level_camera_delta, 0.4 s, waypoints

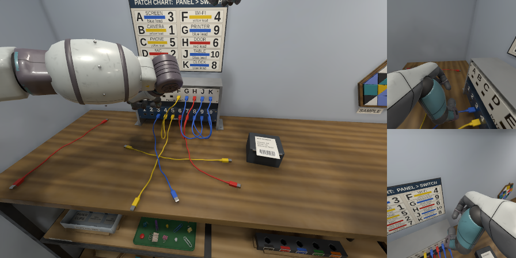R 74 -42 584, -38 84 38, 71 0 70, 14, tips 24 34 133, 26 82 136, 9 54 93. L -196 293 603, -1 83 56, 100 1 1, 15, tips 24 -33 133, 26 -83 135, 8 -54 93. Base. Head -5 34. Camera 459, 0 56 83, 100 0 0

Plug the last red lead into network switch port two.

R499500501500500500499t500501500i500499500m500500500 L352525564500517499499t500501500i500500500m500500499 B500500500 E500500
